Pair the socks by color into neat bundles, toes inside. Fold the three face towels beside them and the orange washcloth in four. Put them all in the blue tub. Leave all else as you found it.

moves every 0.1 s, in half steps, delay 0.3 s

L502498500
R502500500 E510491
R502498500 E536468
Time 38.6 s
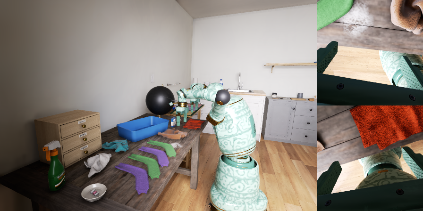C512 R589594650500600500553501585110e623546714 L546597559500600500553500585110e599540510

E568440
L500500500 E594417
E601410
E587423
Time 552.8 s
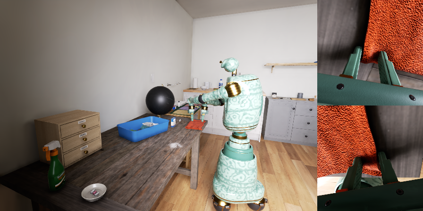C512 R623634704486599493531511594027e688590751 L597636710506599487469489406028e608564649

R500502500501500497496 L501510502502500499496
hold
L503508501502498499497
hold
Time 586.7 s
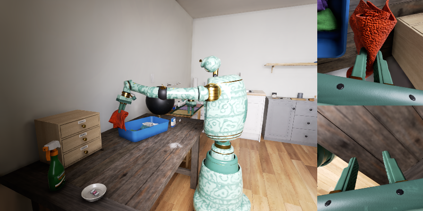C512 R583605664500600500453500588044e628560720 L430582572468594487433468433013e512540548

L524536526496500502500
L531526527496500502500
L534524530
L535524532498500501500
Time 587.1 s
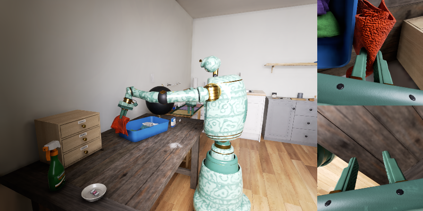C512 R583604664500600500453500588044e628560720 L433594577466593485434465433013e513548546

L536524534496500500500
L536528534
L537532535497500499500
L536536534498498496500
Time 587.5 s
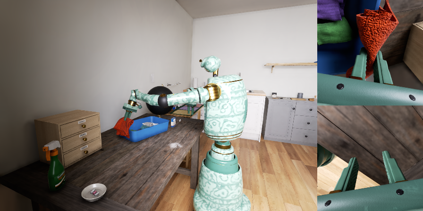C512 R583604664500600500453500588044e628560720 L441599584465592482435463434013e514553545

L534536535498498496500
L534536535
L533532533499500498500
L533530531500500496500
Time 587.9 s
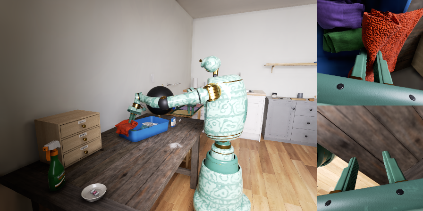C512 R583604664500600500453500588044e628560720 L448607592467592481435463434013e515557549

L529526528501500493500
L526522527504500494500
L527520525504498494500
L527518525505500491500
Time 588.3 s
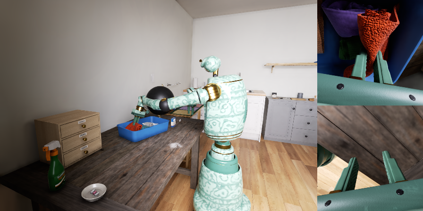C512 R583604664500600500453500588044e628560720 L455614599470593481434465434013e517561553

L526516525508500489500
L525512524510500489500
L524510522508500489500
L515506513505500493500
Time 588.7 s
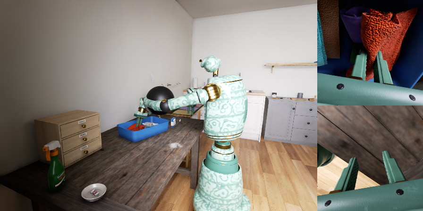C512 R583604664500600500453500588044e628560720 L461619604475596484433471432013e518563556

hold
hold
L500498500
hold
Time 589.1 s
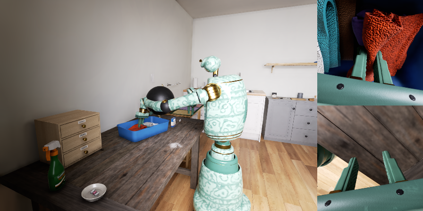C512 R583605664500600500453500588044e628560720 L464620607480597488432478431013e519563557

hold
hold
hold
L502498499500500500510
L503498501
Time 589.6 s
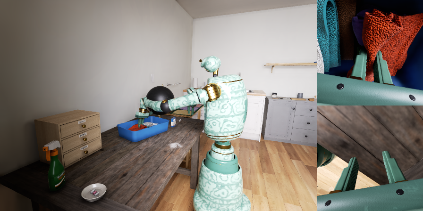C512 R583604664500600500453500588044e628560720 L464620607480597488432478431013e519563557

L503496501500500500504
L504494503502500499500
L504494503502500499513
L504494503
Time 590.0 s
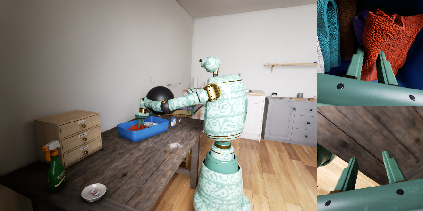C512 R583604664500600500453500588044e628560720 L464620608480597488432478431027e519563557

L504494503500500500514
L504494503501500497500
L505496502
hold
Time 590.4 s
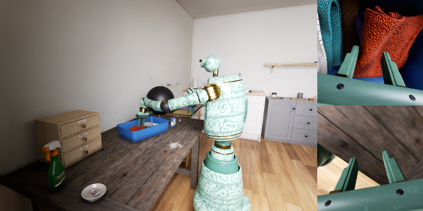C512 R583604664500600500453500588044e628560720 L465619608481597489431478431054e518563557

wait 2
L500498500
hold
L500496500
L502480499501500502500
L503462501503500501500
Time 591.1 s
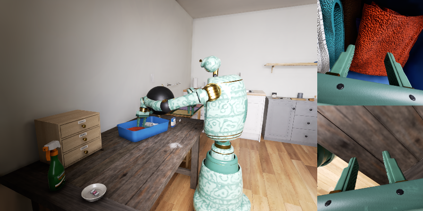C512 R583604664500600500453500588044e628560720 L465618609482598489431479430054e518563557

L504452498504500500500
L505450497
L505448497506500499500e487476477
L505446497511502499500e488478470
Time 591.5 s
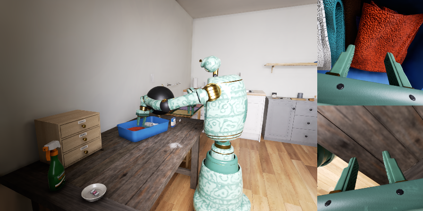C512 R583604664500600500453500588044e628560720 L465613609482598490431480430054e517561555

L505446493513502498500
L507444492514500498500
L508442489515500499500
L509440487513502500500
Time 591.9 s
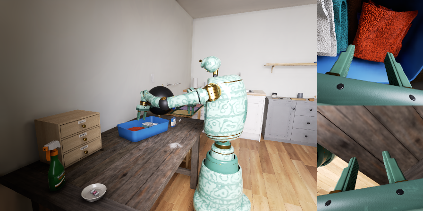C512 R583604664500600500453500588044e628560720 L466602608482598497431484430054e515557549

L510440484513502498500
L512442483513502498500
L507462488508500498500
L502486495
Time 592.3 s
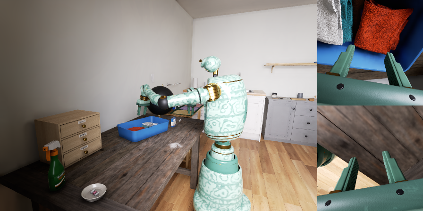C512 R583604664500600500453500588044e628560720 L468589606482598507430492429054e513553540

hold
hold
R502498499500500500507 L526502476499494498505
R502498499500500500514 L550504452498486496511
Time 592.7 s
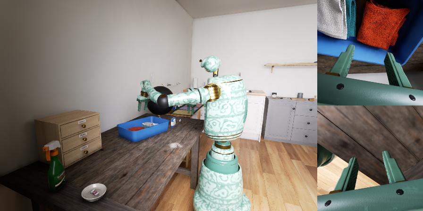C512 R583605664500600500453500588044e628560720 L469583604483598512430496429054e513551538

L560506440500480496500
R500500500500500500507 L560506440499480494506
R500500500 L559508443497482493500
R500500500500500500507 L559508443497482493506
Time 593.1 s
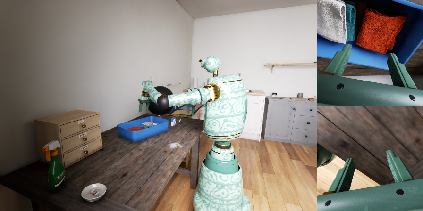C512 R583604664500600500453500588058e628560720 L476584598483598511435497424065e514551527

L560508440497482495500
R502498499500500500507 L558506441499482494505
L559506443498480492500
R500500500501500502507 L559508443497480493506
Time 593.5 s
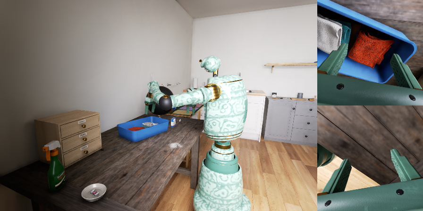C512 R583605664500600499453500588072e628560720 L489585585485599508447499415077e517549512

R500500500 L559508443497482495500
R502498499500500500507 L560508440497482495506
L560506440497482495500
R500500500500500500507 L559506443498480492506
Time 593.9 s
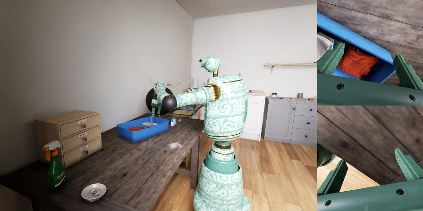C512 R583605664499600500453500588086e628560720 L501587573488599505459500409088e522547499

L559508443498480492500
L556508446497482495500
L537504467498490496500
hold
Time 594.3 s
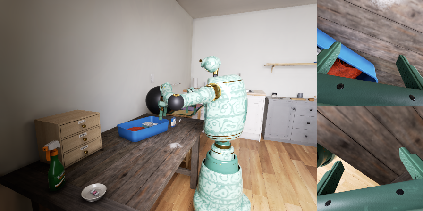C512 R583604664499600499453500588100e628560720 L514588560491600503473500404100e531544487

hold
hold
hold
hold
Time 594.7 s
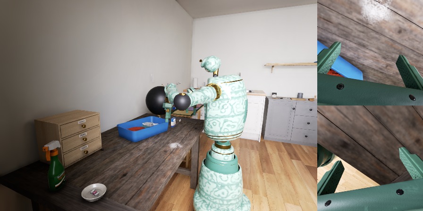C512 R583604664499600499453500588100e628560720 L520589555493600502479500402100e534542483

hold
hold
hold
hold
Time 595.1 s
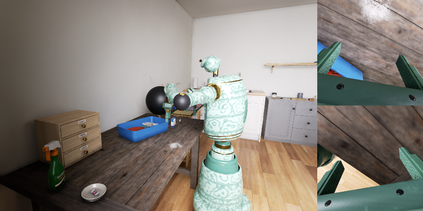C512 R583604664499600500453500588100e628560720 L520589555493600502479500402100e534542483

hold
hold
hold
hold
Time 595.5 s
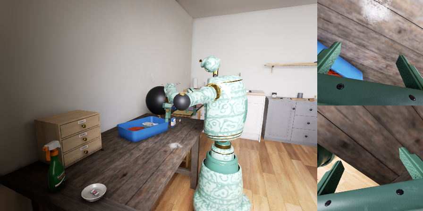C512 R583604664499600500453500588100e628560720 L520589555493600502479500402100e534542483

hold
hold
hold
hold
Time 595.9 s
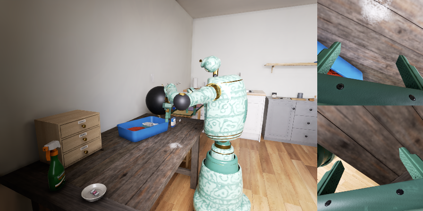C512 R583604664499600500453500588100e628560720 L520589555493600502479500402100e534542483

done
